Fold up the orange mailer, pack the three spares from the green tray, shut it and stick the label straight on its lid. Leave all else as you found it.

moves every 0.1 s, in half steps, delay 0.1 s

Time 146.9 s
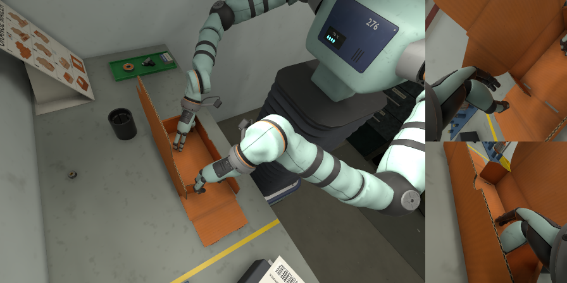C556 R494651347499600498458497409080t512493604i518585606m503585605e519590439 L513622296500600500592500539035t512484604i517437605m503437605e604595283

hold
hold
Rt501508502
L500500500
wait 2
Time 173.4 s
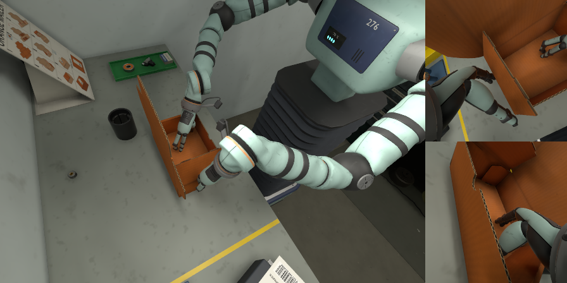C556 R494652347499600498458498409079t511492604i517582606m502584604e519590439 L516631307530586542571451551080t513511603i518411604m503410605e594602299

L482498511483464485500
R504528506 L488506512481464498500
L490512511483470508500
L495516511484476510500i501499499
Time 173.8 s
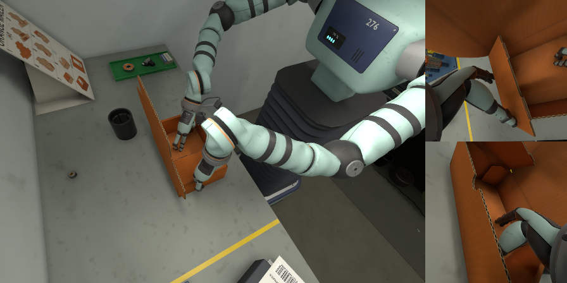C556 R494652347499600498458498409079t511492604i517582606m502584604e519590439 L513631309528588539551452572080t512511603i519411604m503410605e585596304

L498518510484480510500
L496520509482484509500t502498501i500500499e510514502
L496520509482486509500
L497512505489492506500t504497501i499502501
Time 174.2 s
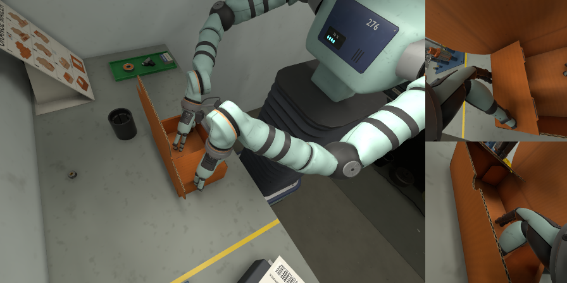C556 R494652347499600498458498409079t511492604i517582606m502584604e519590439 L512635311516594530544466583080t510512602i519411603m503410605e587600305

L498504504i499504502
Li499506502
Lt504497501i500508502
Li500508502
Lt504496502i500508502
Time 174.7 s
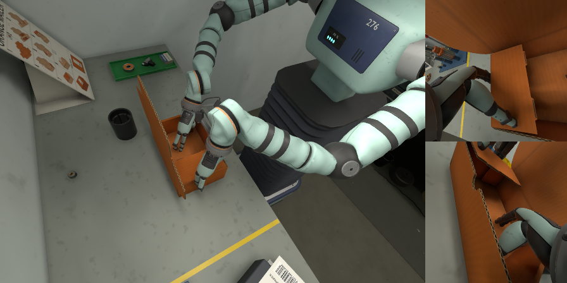C556 R494652347499600498458498409079t511492604i517582606m502584604e519590439 L512635311514595528542469585080t512512603i517414605m503410605e588601305

Li501508502
Li501508502
Lt502495501i501508502
L496516503491490505500t500492502i501504501m500506500
L491538500478476514500t499488502i501501501m500512500
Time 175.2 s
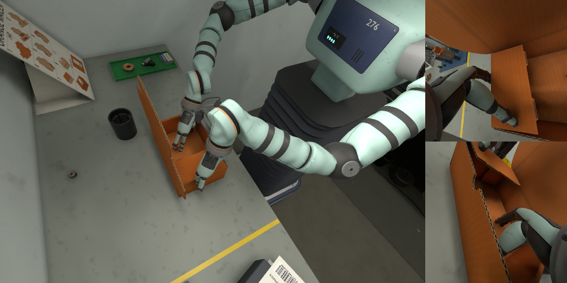C556 R494652347499600498458498409079t511492604i517582606m502584604e519590439 L512635311513595528542469585080t513512603i517416605m503410605e588601305

L486546498470468521500t500483502i501499500m500512500
L481538493468464525500m500512500
L477528487469464528500t500501500i500497499m500512500
L475522486469466529500t500486501i500508502m500503500
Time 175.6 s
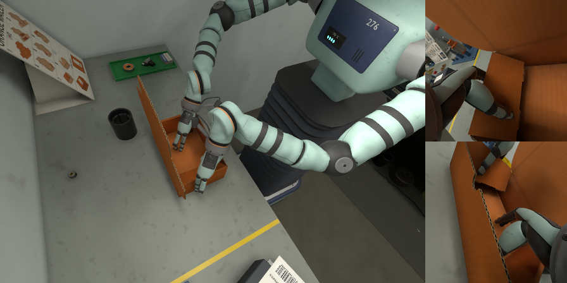C556 R494652347499600498458498409079t511492604i517582606m502585604e519590439 L509642310498599513527488595069t512501605i517416606m503422605e588604309

L475514482468468531500t501467497i500520502m500506499
L476508480465470532500t502465497
L480506482467474529500t502472493i500517498m500509498
L483508483472480522500t503462484i500527489m501522496
